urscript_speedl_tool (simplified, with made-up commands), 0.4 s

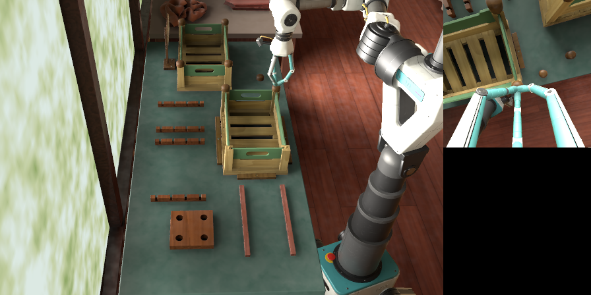R 236 1179 1530, -1 100 0, 68 1 74, 0, tips 0 -4 199, 4 2 198, -3 3 198. Base. Camera 1328, 2 71 71, 100 -2 0

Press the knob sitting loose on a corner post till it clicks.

speedl(in_tool([0.002, -0.006, -0.070, 0.03, 0.02, -0.01]), a=5)
rq_move(201)
set_thumb([0.000, -0.136, 0.033])
set_index([0.139, 0.078, 0.050])
set_middle([-0.144, 0.082, 0.051])
set_base([0.000, -0.002, 0.001])
